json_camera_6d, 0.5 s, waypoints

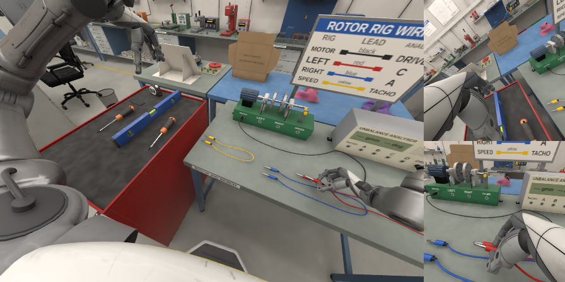R 415 162 554, -45 39 80, 53 -61 59, 0, tips 18 38 122, 19 61 122, 7 48 68, -11 45 61. L -205 -263 476, 0 67 74, -28 71 -65, 104, tips 9 10 133, 25 -112 135, 6 -113 135, -11 -113 131. Base. Camera 565, 0 -67 -74
{"right": {"position": [0.415, 0.162, 0.554], "rotation": [-0.719, -0.691, -0.073, 0.526, -0.609, 0.594], "gripper": 0.000, "thumb": [0.018, 0.038, 0.122], "index": [0.019, 0.061, 0.122], "middle": [0.007, 0.048, 0.068], "ring": [-0.011, 0.045, 0.061]}, "left": {"position": [-0.205, -0.263, 0.476], "rotation": [0.961, 0.203, -0.187, -0.275, 0.710, -0.648], "gripper": 0.104, "thumb": [0.009, 0.010, 0.133], "index": [0.025, -0.112, 0.135], "middle": [0.006, -0.113, 0.135], "ring": [-0.011, -0.113, 0.131]}, "base": [0.000, 0.000, 0.000]}

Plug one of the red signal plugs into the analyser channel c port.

{"right": {"position": [0.535, 0.132, 0.532], "rotation": [-0.342, -0.933, 0.114, 0.857, -0.259, 0.446], "gripper": 0.000, "thumb": [0.020, 0.059, 0.113], "index": [0.023, 0.042, 0.111], "middle": [0.007, 0.048, 0.068], "ring": [-0.011, 0.046, 0.060]}, "left": {"position": [-0.205, -0.263, 0.477], "rotation": [0.961, 0.202, -0.187, -0.275, 0.710, -0.648], "gripper": 0.104, "thumb": [0.009, 0.010, 0.133], "index": [0.025, -0.112, 0.135], "middle": [0.006, -0.113, 0.135], "ring": [-0.011, -0.113, 0.131]}, "base": [0.000, 0.000, 0.000]}
